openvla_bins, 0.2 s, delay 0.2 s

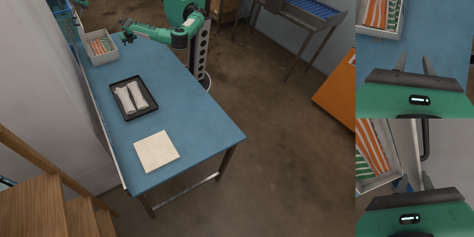R -771 -793 1460, -50 71 49, -72 -2 -69, 39. L -368 -562 1424, -24 13 96, 88 -38 28, 44. Base. Camera 967, -1 -60 -80

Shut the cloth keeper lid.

141 125 136 128 129 127 83 128 128 128 128 128 128 102 128 128 128
